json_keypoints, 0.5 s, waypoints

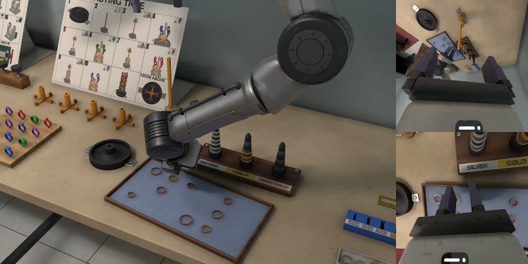R 41 -147 57, 60 -2 -80, -3 -100 0, 29. L 279 14 319, -20 -18 -96, 67 -74 0, 94. Base. Camera -669 -430 670, 77 27 -57, 34 -94 0
{"right": {"points": [-30.7, -145.4, 152.7, 41.7, -122.7, 56.6, 40.3, -172.0, 56.5]}, "left": {"points": [302.9, 35.4, 435.0, 317.3, -28.4, 319.3, 240.6, 56.0, 319.5]}, "base": [0.0, 0.0, 0.000]}

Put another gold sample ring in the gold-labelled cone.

{"right": {"points": [-36.5, -120.3, 147.5, 35.1, -97.9, 50.7, 33.7, -147.2, 50.8]}, "left": {"points": [303.0, 34.9, 434.9, 317.4, -28.9, 319.2, 240.7, 55.5, 319.3]}, "base": [-0.1, 0.1, 0.000]}
